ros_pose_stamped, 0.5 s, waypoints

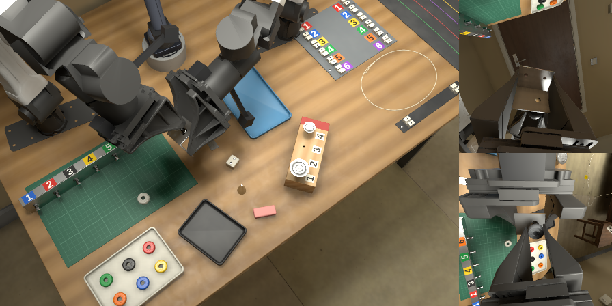R 300 -75 219, 36 38 -85, 78 37 50, 24. L 318 -69 161, 32 -91 -25, 88 18 45, 49. Camera 655 -146 839, -38 18 -91, 44 90 0
right_pose: {position: {x: 0.3001, y: -0.0745, z: 0.2187}, orientation: {x: 0.494, y: 0.826, z: 0.265, w: 0.061}}
right_gripper: {position: 0.0235}
left_pose: {position: {x: 0.3181, y: -0.0690, z: 0.1611}, orientation: {x: 0.598, y: 0.518, z: -0.225, w: 0.568}}
left_gripper: {position: 0.0489}

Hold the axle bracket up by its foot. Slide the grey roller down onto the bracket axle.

right_pose: {position: {x: 0.3031, y: -0.0723, z: 0.2102}, orientation: {x: 0.496, y: 0.828, z: 0.255, w: 0.055}}
right_gripper: {position: 0.0133}
left_pose: {position: {x: 0.3181, y: -0.0690, z: 0.1610}, orientation: {x: 0.598, y: 0.518, z: -0.225, w: 0.568}}
left_gripper: {position: 0.0389}
